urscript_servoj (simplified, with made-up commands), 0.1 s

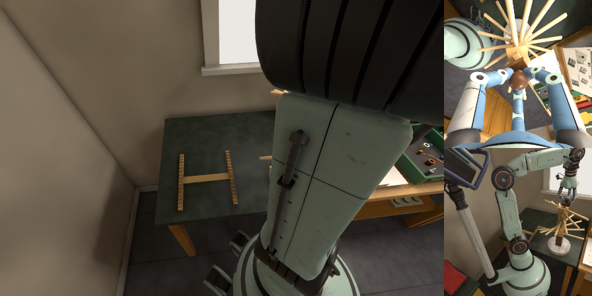R joints 92 -7 96 10 91 14, 26 -337 448, 0 0 -100, -27 -96 0, 20, tips 0 -17 146, 15 9 146, -16 9 146. Torso joints 220. Base. Head -52 51. Camera 22 150 682, 39 -49 -78, -79 -62 0
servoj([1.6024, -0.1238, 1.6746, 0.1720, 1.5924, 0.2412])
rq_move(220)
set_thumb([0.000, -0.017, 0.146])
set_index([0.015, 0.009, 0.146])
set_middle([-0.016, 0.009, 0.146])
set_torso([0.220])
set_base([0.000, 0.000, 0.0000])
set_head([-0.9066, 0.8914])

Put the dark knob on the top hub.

servoj([1.5946, -0.1318, 1.6942, 0.1904, 1.5777, 0.2384])
rq_move(246)
set_thumb([0.000, -0.006, 0.140])
set_index([0.001, 0.001, 0.138])
set_middle([-0.002, 0.001, 0.138])
